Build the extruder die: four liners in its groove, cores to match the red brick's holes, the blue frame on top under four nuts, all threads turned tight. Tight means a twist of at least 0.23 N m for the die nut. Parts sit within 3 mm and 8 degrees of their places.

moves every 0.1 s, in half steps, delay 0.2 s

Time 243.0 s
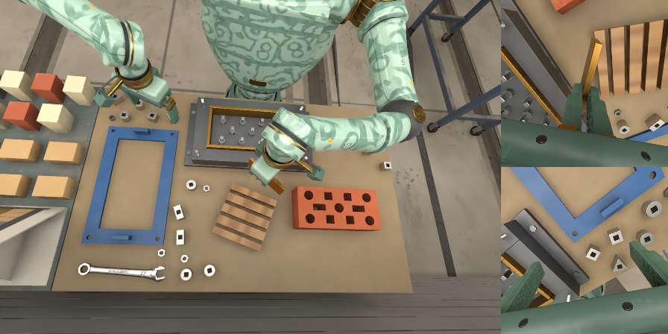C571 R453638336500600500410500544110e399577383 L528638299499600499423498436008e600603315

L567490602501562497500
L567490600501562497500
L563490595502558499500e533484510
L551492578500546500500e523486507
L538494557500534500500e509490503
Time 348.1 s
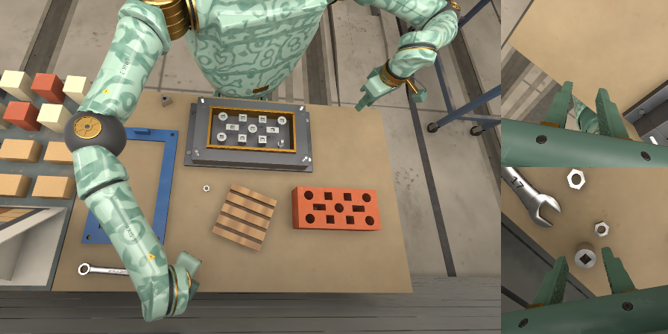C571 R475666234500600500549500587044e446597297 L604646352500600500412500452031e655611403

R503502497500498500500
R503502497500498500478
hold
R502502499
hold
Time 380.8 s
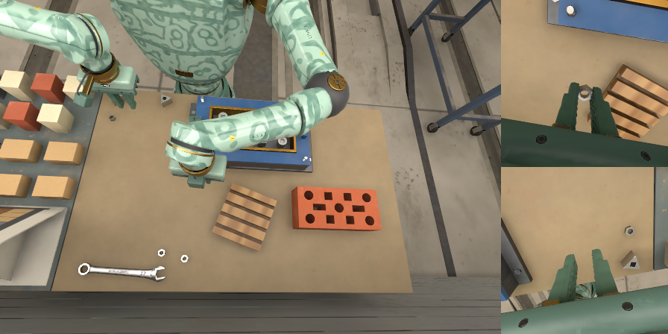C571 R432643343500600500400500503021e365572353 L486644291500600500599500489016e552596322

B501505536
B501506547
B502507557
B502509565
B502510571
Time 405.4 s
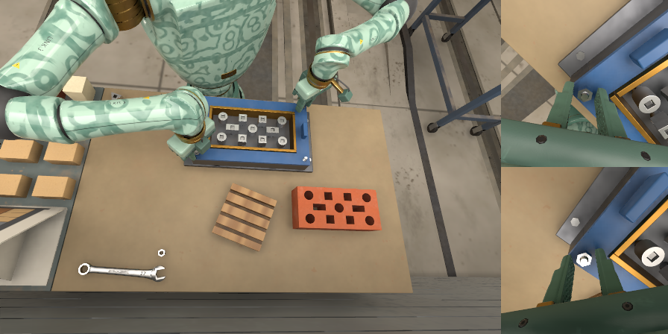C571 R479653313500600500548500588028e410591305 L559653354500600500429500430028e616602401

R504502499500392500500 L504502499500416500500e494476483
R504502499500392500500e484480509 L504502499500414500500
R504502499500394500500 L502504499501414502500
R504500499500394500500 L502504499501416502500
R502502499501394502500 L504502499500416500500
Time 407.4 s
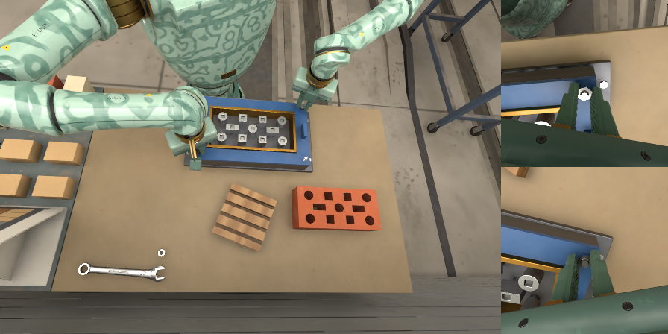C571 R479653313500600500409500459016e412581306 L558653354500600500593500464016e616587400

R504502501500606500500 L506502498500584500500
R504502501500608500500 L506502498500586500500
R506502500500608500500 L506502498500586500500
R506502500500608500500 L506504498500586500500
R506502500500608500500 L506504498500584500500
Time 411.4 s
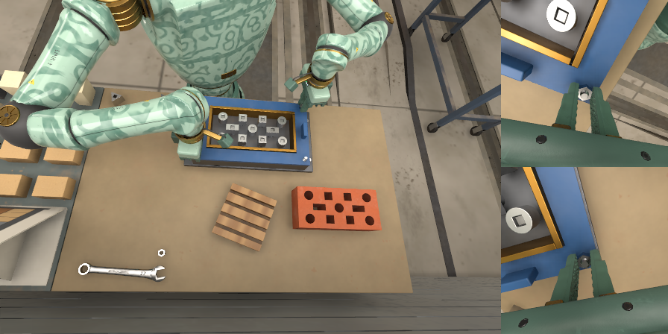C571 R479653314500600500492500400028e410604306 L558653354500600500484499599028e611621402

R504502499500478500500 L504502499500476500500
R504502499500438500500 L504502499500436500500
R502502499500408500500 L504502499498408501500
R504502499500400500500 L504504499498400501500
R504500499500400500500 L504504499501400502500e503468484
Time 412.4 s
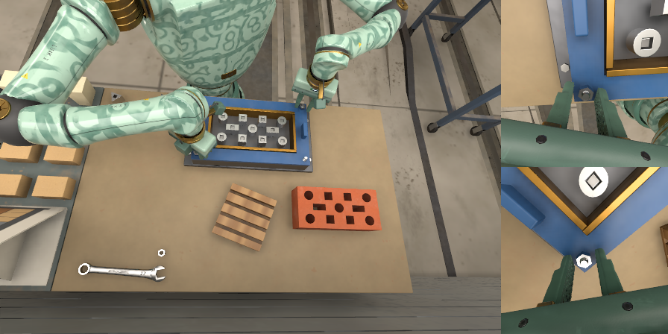C571 R479653313500600500592500462028e410598306 L559654354500600500401500514028e615608402

R504502499500398500500 L504502499501400502500
R504502499500400500500 L504504499500400500500
R504502499500400500500e482478508 L504502499500398500500
R502500499500400500500 L502502499500398500500
R502500499500400500500 L502502499500400500500
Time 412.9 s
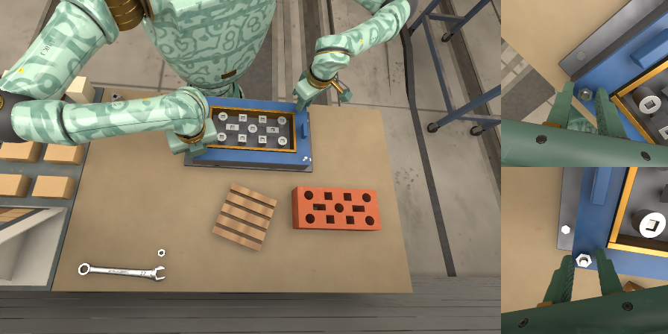C571 R479653313500600500585500553028e410593305 L559654354500600500431500428028e616601401

R504502499501398502500 L502502499499400503500
R504502499501398502500 L504502499499400503500
R504502499500400500500 L504502499501400502500e492472484
R502502499502400499500 L502502499500400500500
R504502499502400499500 L502504499500400500500
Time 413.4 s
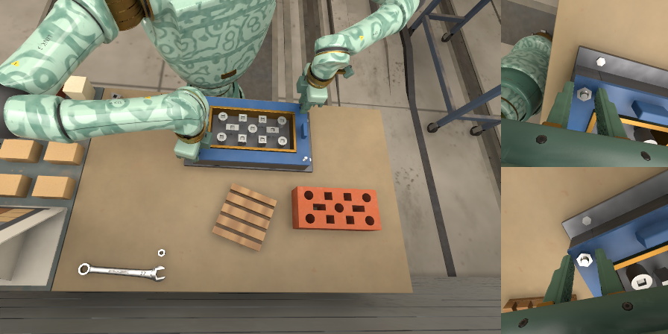C571 R479653314499600500506500600028e411589305 L559653354500600500519500402028e617594401

R504502499500398500500 L504502499501398502500
R504500499500398500500 L504502499501398502500
R502500499500422500500 L504502499501422502500
R504502499500464500500 L502502499500462500500
hold
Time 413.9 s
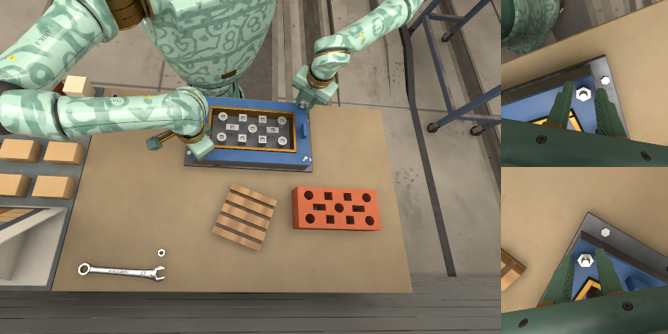C571 R479653314500600500423500564028e411586305 L558654354500600500590500457028e616587400

R504502499501500502500 L504504499
R502502499500500500472 L504504499501502502472
R502502499500500500500
hold
hold
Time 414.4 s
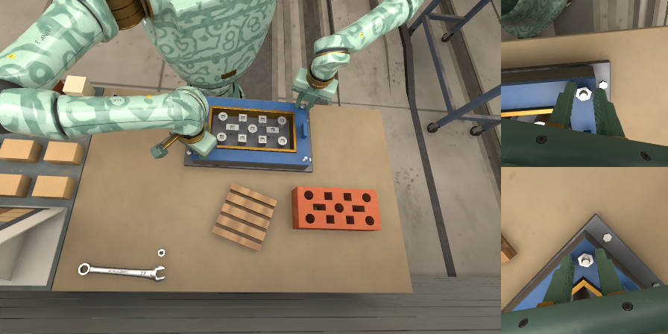C571 R479653314500600500418500557016e411586305 L558654354500600500594500465016e616586400

R506502498500518500500e480498509 L504502499500522500500
R506502498500550500500 L504502499500564500500
R506502498500570500500 L504502499500592500500
R506502498500578500500 L504502499500600500500e493524485
R506502498500578500500 L506502498500600500500
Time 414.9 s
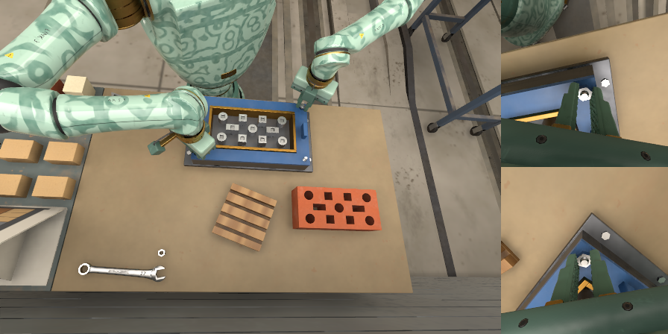C571 R479653314500600500434500575016e411586305 L558654354500600500578500438016e616589401

R504502499500578500500 L506502498500600500500
R504502499500580500500 L506502498499602498500
R504502499500580500500 L506502498499602498500
R504502499500578500500 L506502498499600498500
R506502498500578500500 L506502498499600498500
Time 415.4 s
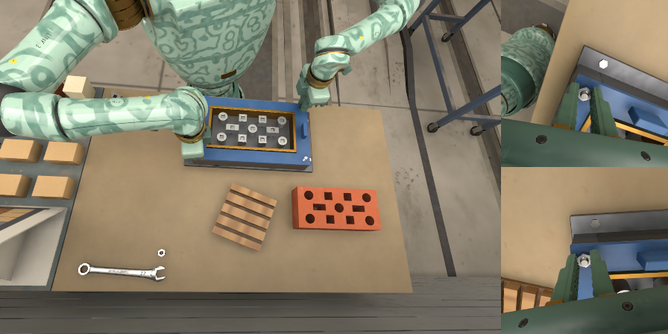C571 R479653314500600500501500600016e410590305 L558654354500600501495501400016e616597401

R504502499500578500500 L506502498499602498500
R504502499500576500500 L506502498500602500500e489526485
R504502499500576500500 L506502498500600500500
R504502499500578500500e482506510 L506502498498600501500
R504502499501578502500 L506502498498602501500
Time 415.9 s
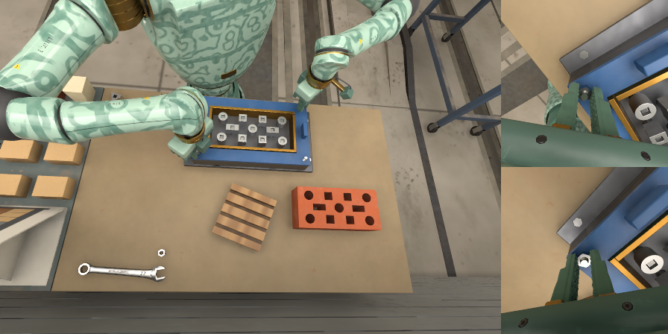C571 R479653314500600500568500574016e410594305 L558654354500600501416500446016e616605401

R504502499501578502500 L506502498499602498500
R504502499500578500500 L506502498499600498500
R504502499500578500500 L506502498500600500500
R504502499501578502500 L506502498500602500500e485528486
R504502499501576502500 L506502498500602500500
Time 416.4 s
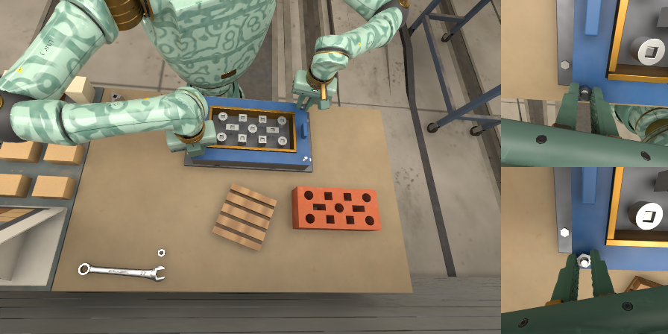C571 R479653314500600500600500509016e410596306 L558654354500600501407500537016e614612402

R504502499501576502500 L506502498500594500500
R504502499501574502500 L506502498500582500500
R504502499501564502500 L506502498500566500500
R504502499501548502500 L506502498500550500500
R504502499501534502500 L506502498500534500500
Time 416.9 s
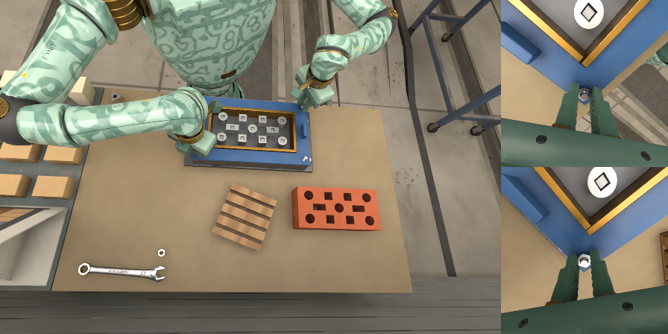C571 R479653314500600500582500442016e410600306 L558654354500600501467499594016e612619402

R504502499501524502500 L506502498500522500500
R504502499500514500500 L506502498500514500500
R504502499500508500500
hold
L506502498499504498500
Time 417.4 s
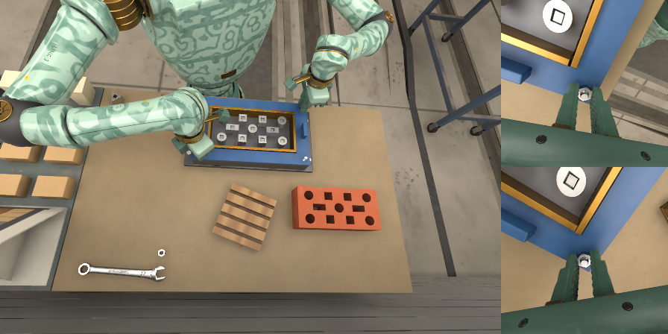C571 R479653314500600500567500426016e410601306 L558654354499600501489499599016e611621402

hold
hold
L504504499500500500500
hold
hold
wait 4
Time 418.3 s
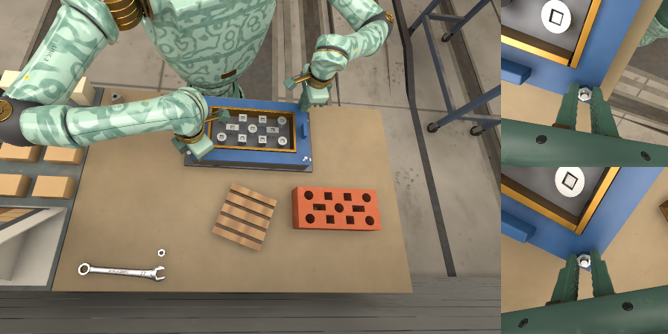C571 R479653314500600500566500425016e410601306 L558654354500600500489500599016e611621402

hold
R504502499501502502512 L504504499500500500512
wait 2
R504502499500500500500
R504496499 L502498499
R504472501 L504478499500502500500
R502452493 L506460498
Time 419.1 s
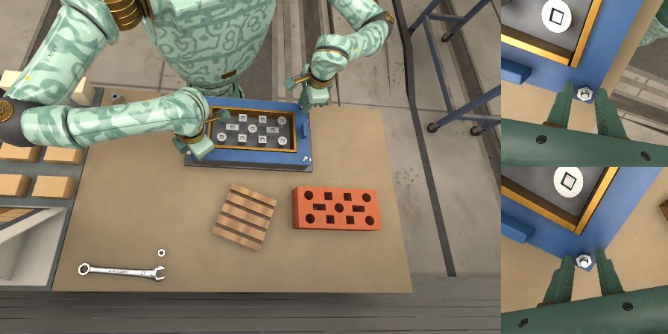C571 R479653313500600500566500425028e410601306 L558654354500600500489500599028e611620402

R492458463500502500500 L504454499
R481478430 L502460499
R475504411500502500500 L503478497
R473520406500502500503
R473526404500504500500
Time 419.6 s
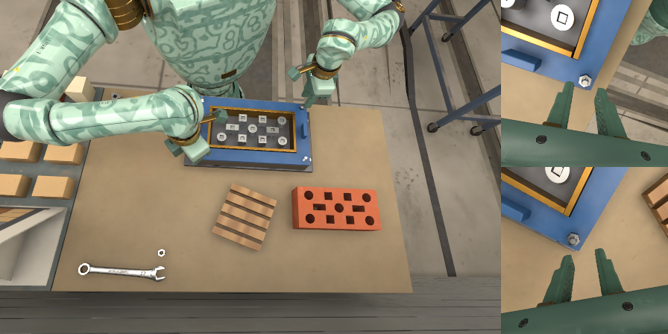C571 R476645303500600500565500424028e406596307 L558643354501600500490500600028e613611399

R472528402
R472528402498502501500 L502504499
R472528402498502501500
R472528402498502501500
R472528402498502501500
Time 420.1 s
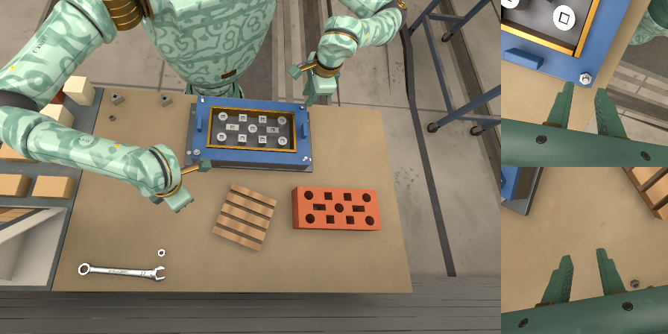C571 R468651277500600501563501422031e406597308 L558643354500600500490500600028e613611399

R473528404498502501500
R474528408498502501500
R479522423
R486516444496502501500
R494510470
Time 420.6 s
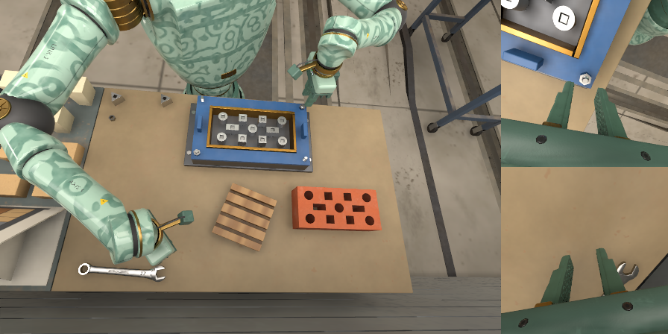C571 R460658252500600501561501421031e414599304 L558643354500600500490500600028e613611399

R499506490498500501500
hold
hold
hold
R506522498500506500500
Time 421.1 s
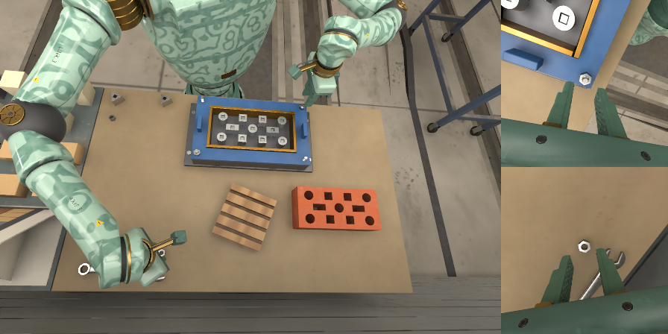C571 R458659247500600500561500421031e416599304 L558643354500600500490500600028e613611399

R506542500500510500500
R504548501500508500500
R504542499
R502530499
R502518499
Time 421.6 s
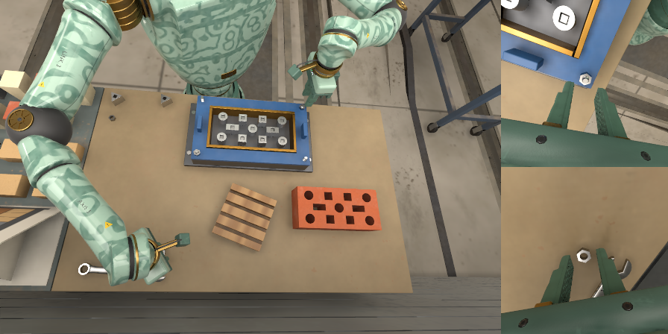C571 R458668247500600500557500418031e417604304 L558643354500600500490500600028e613611399

R502510499
hold
hold
hold
R504502499500500500469
hold
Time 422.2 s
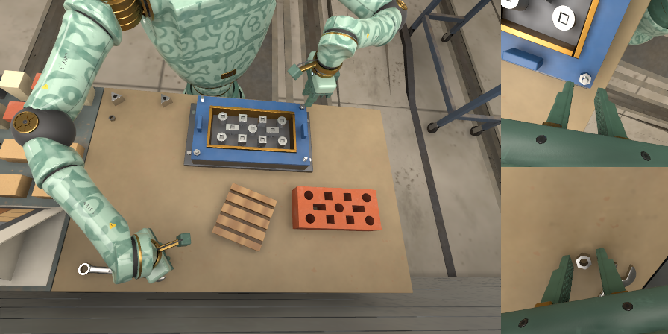C571 R458670247500600500557500418031e417605304 L558643354500600500490500600028e613611399

hold
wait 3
R502474499
R502448506501500502500
R507438534
R510446564
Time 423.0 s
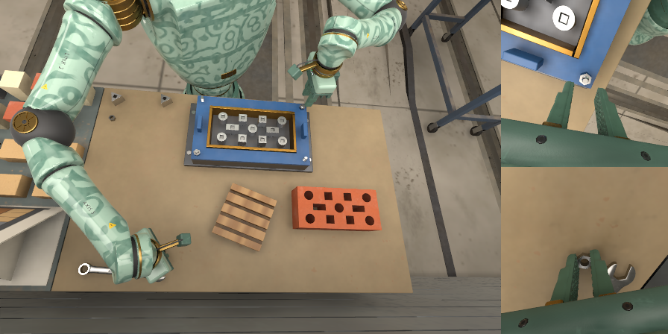C571 R458666247500600500557500418016e416602304 L558643354500600500490500600028e613611399

R511458585
R513472597
R512476601
R512476601
R514476601
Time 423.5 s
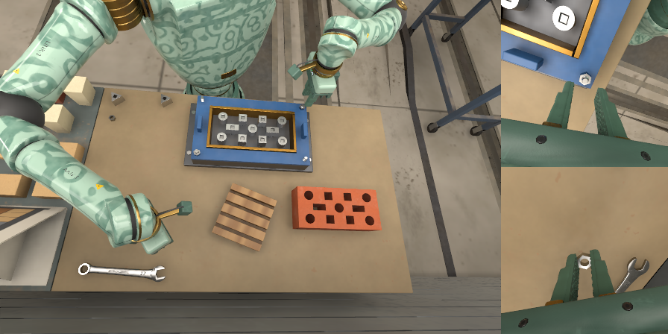C571 R460654267500600499557499418016e402598309 L558643354500600500490500600028e613611399

R514478601
R514478601
R513478597
R512482582
R509486560e480488515
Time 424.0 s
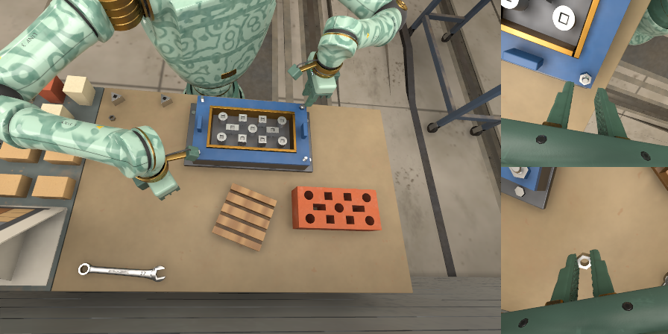C571 R463647295500600499557499418016e396596314 L558643354500600500490500600028e613611399

R506494532
R506500511
hold
hold
hold
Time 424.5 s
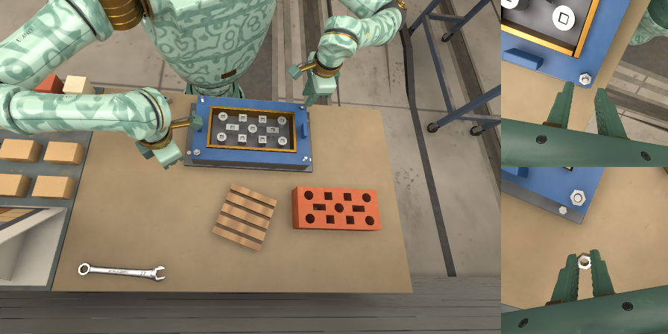C571 R464644306500600500557500418016e395595314 L558643354500600500490500600028e613611399

B499499494
B498499484
B496498473
B494496462
B493496452
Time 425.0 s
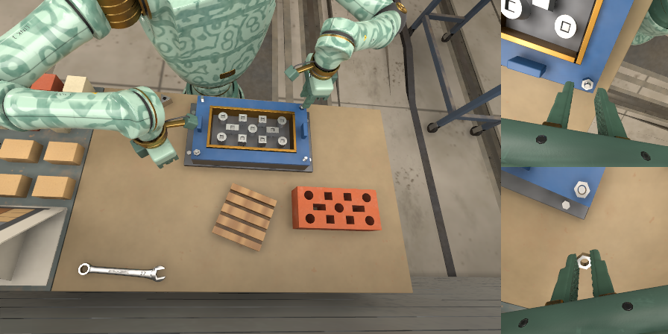C571 R458644307500600500553500415016e389595318 L554643351500600500495500600028e611611394

B492495443
B491494436
B490494430
L502502499 B489494425
B488493422
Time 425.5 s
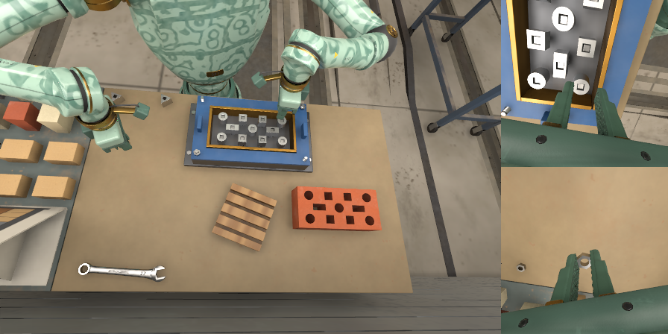C571 R428644318500600500533500406016e364595345 L532643340500600500517500599028e597611370

B488493421
B488494422
B489494425
B490494430
B490494435
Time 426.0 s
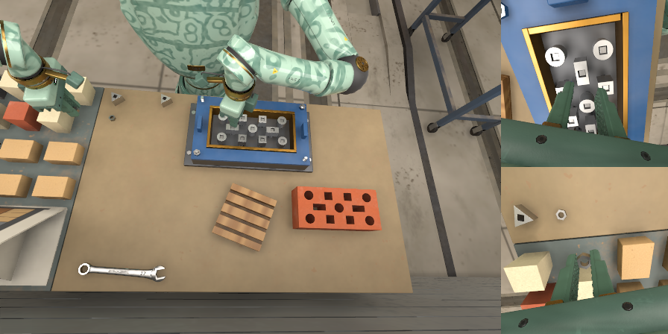C571 R394644343500600500504500400016e340595387 L500643334500600500545500590028e570611344

B491495442
B493496451
B495496461
B496497472
B497499484
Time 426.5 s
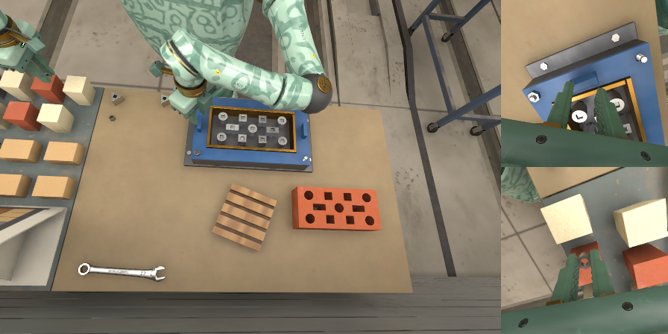C571 R375644366500600500484500401016e331595420 L477643336500600500562500579028e548611331

R503500497
hold
hold
hold
hold
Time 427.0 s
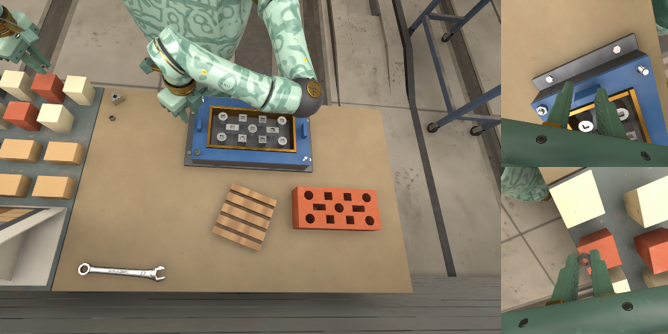C571 R373644369500600500481500402016e331595424 L474643336500600500564500577028e545611329

hold
hold
hold
R480500504 L475510502500486500500
R459498511 L445518505500468500500
R440498516 L415524511500452500500
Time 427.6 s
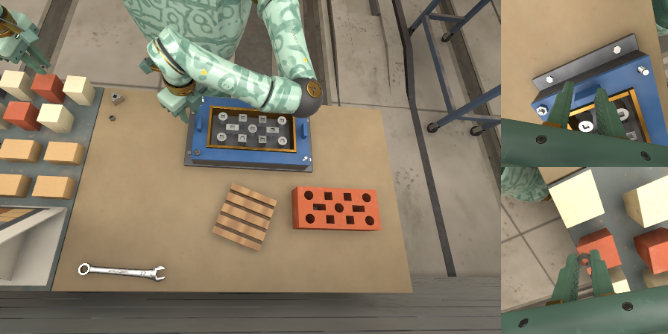C571 R372644370500600500481500402016e330595426 L472644337500600500561500579028e543611329

R430498517 L395526513501442502503
R440498516 L385530517501436502500
R456498512 L381530516499434503500e369498505
R477500506 L379532516499432503500
L382532518499432503500
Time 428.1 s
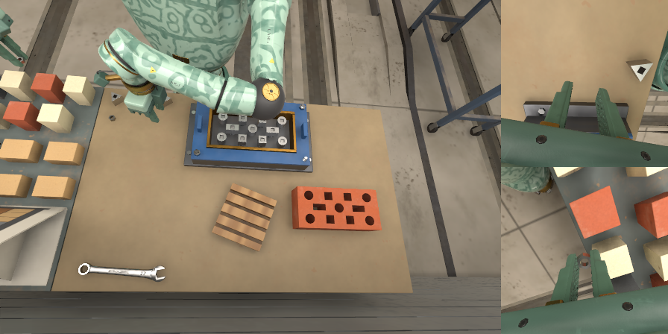C571 R356643375500600500481500402016e330593439 L444651341501600500512499599031e516610327

R501502496 L385530517499436503500
L391528515499440504500
L411524512499450504500
L437516508499464503500
L467510502499480503500
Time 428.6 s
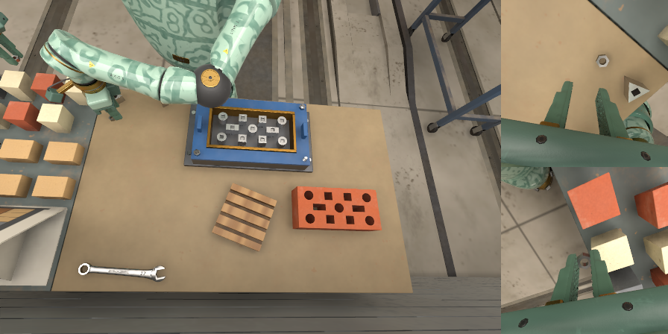C571 R355643375500600500481500402016e330593440 L415658346501600501456500590031e488609335

hold
L501502497
hold
hold
hold
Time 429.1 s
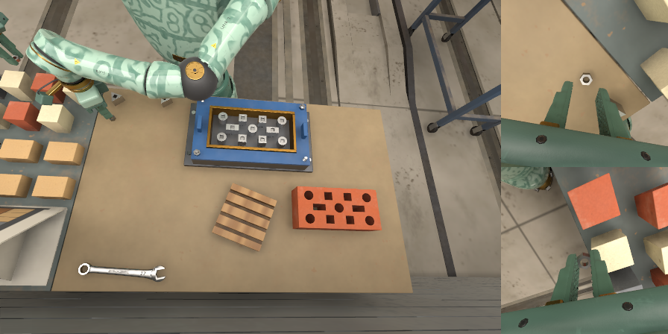C571 R355643375500600500481500402016e330593440 L410659347500600500449500586031e484609337

hold
hold
L502502499
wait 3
L501506497500486500500
L502510499500470500500
L502514499500454500500
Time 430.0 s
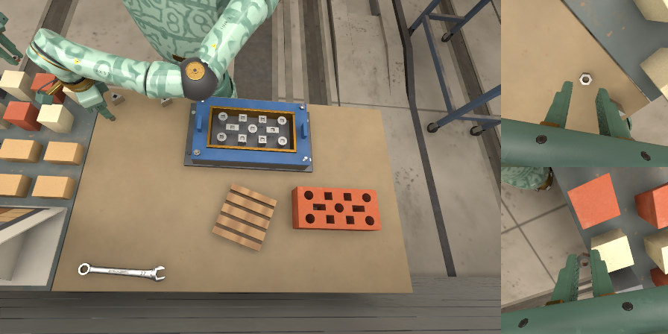C571 R355643375500600500481500402016e330593440 L410659347500600500445500584031e484609337

L501516497501442502500
L501516497501438502500
L502516499500442500500
L502518499500456500500
L502520499500470500500
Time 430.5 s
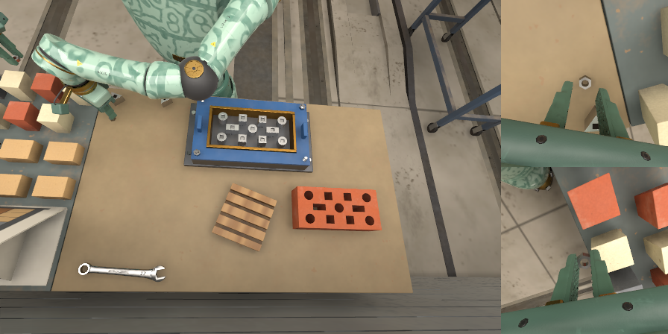C571 R355643375500600500481500402016e330593440 L410663347500600500411500546031e484607337

L502528499502484499500
L501532497
L501524497
hold
L501508497
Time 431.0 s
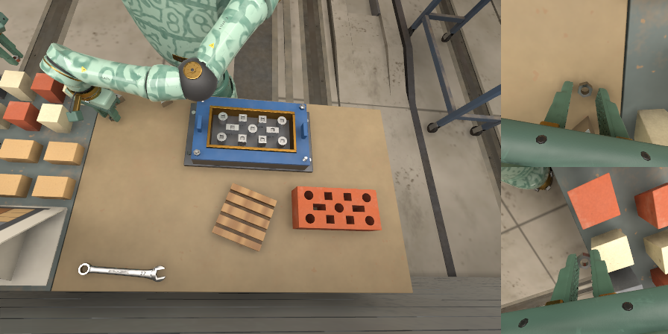C571 R355643375500600500481500402016e330593440 L410669347500600500406500533031e484610338

L501512497
hold
hold
L503506497
L503508497
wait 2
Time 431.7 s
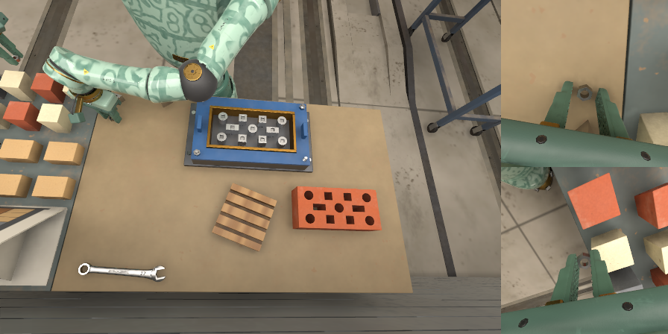C571 R355643375500600500481500402016e330593440 L410670347500600500406500533031e484611338

L503504497
L503502497500500500469
hold
L502500499
hold
L501502497
hold
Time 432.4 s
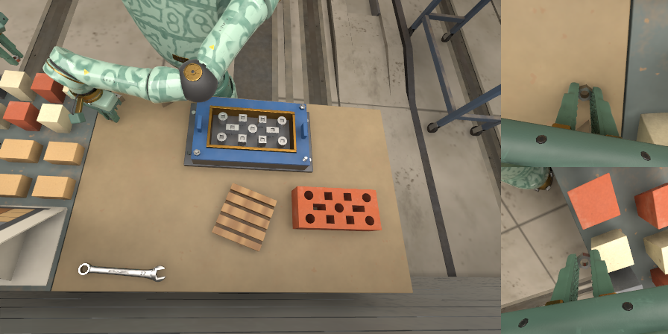C571 R355643375500600500481500402016e330593440 L410670348500600500406500533016e484611338

hold
hold
L504474499501484502500
R505502496500496500500 L506442498501462502500
R521500493500478500500 L515422495500436500500
R541502491500454500500 L529418493500416500500
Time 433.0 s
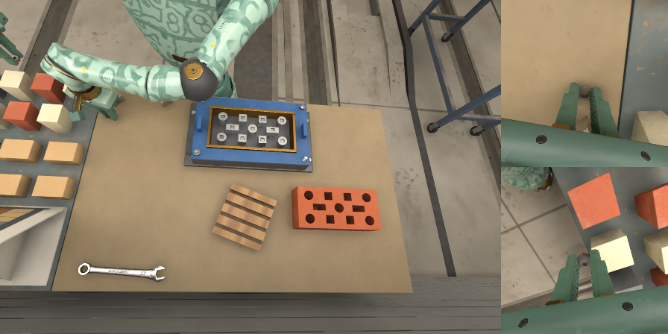C571 R355643375500600500482500402016e330593440 L411664347499600500402499520016e485607336

R561502486500430500500 L548426486502404499500
R577502485500414500500 L566440483504400499500
R583502483500404500500 L585458476502400499500
R585502483500402500500e506494454 L601474473502400499500
R585502485502402499500 L615490471504400499500
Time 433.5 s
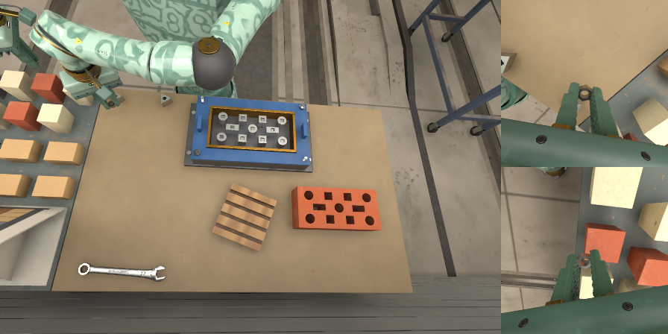C571 R371643372499600500548500412016e330594428 L424646344499600499421498438016e498586329

R587500484502402499500 L624500468504400499500e599460488
R585502483499402498500 L627504465502400499500
R585502483499402498500 L627504465502400499500
R585502485501402497500 L626502467502400499500
R585502485502402499500 L628504466502400499500
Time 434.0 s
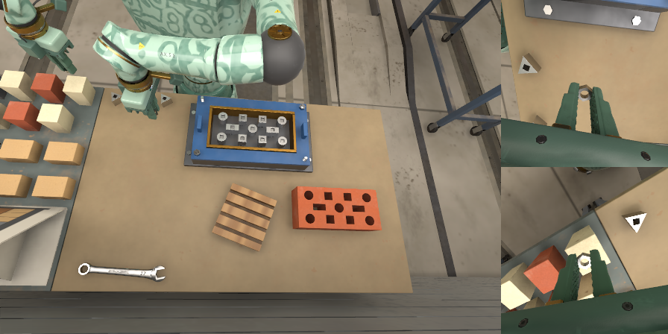C571 R394643369499600500599501486016e336592406 L456644336499600499503499400016e530576326

R585502483500404500500 L628504466502400499500
R585502483499402498500 L628504466502400499500
R583502483499402498500 L626504467502400499500
R585502483499402498500 L626504467502400499500
R585502485502402499500 L625504465502400499500
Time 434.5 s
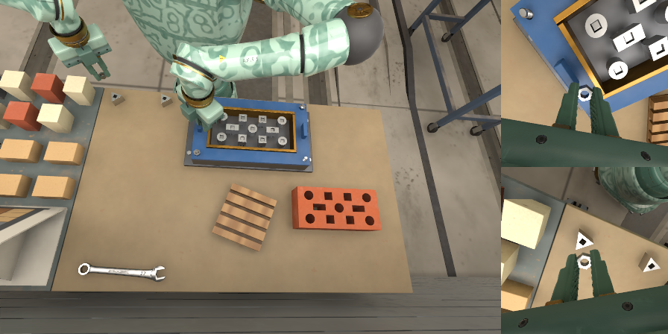C571 R417643365499600500571501571016e350588384 L490644328499600499582500443016e562572337

R585502483502402499500 L625504465502400499500e584522565
R585502483499402498500 L627504465502400499500e579536569
R585502483499402498500 L627504465502400499500e571546569
R585500485499402498500 L627504465500400500500
R584502485502402499500 L627506465499400498500
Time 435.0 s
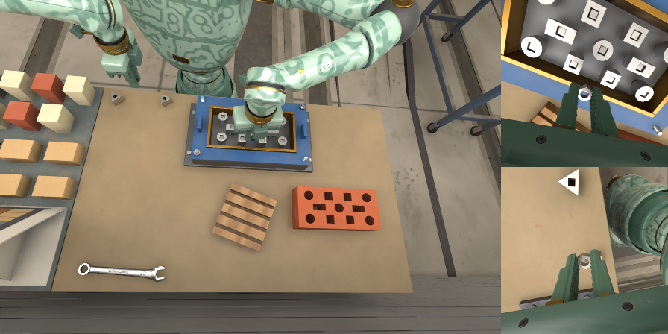C571 R439643362499600500485500599016e370583369 L523644319499600500595501532016e586581357

R583502483502402499500 L623506466501402497500
R585502483499402498500 L618506468502408499500
R585502483499402498500 L596506473502424499500
R585502485499402498500 L571504479501444497500
R581502484501404497500 L540504487499470498500
